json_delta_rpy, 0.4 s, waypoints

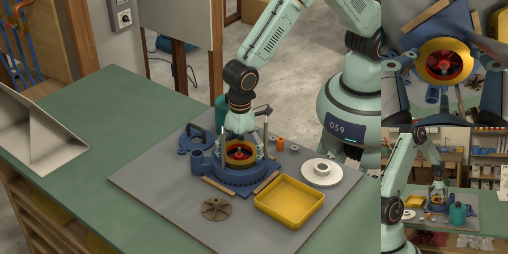R 489 -132 949, 0 0 -100, 84 54 0, 107, tips 0 -61 148, 54 31 147, -53 30 148. Camera 1331 508 1802, -58 -57 -58, -67 74 -6

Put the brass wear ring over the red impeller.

{"arm": {"position": {"x": 0.3, "y": 0.0, "z": -6.2}, "grip": 0.65, "thumb": {"thumb_x": 0.0, "thumb_y": 35.5, "thumb_z": -5.0}, "index": {"index_x": -48.8, "index_y": -26.3, "index_z": -12.0}, "middle": {"middle_x": 48.2, "middle_y": -27.0, "middle_z": -13.0}}}
